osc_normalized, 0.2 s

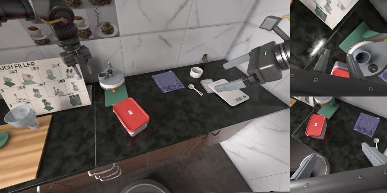R 428 -260 368, 41 49 -77, 83 -55 9, 110. L 612 293 242, 0 -1 -100, 69 -72 1, 42. Base. Camera 129 0 612, 66 -1 -75, -1 -100 0

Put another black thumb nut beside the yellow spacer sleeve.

[0.000, 0.000, 0.000, 0.000, 0.000, 0.000, -1.00, -0.115, 0.219, -0.115, -0.001, -0.007, 0.160, 0.24, 0.000, 0.000, 0.000]
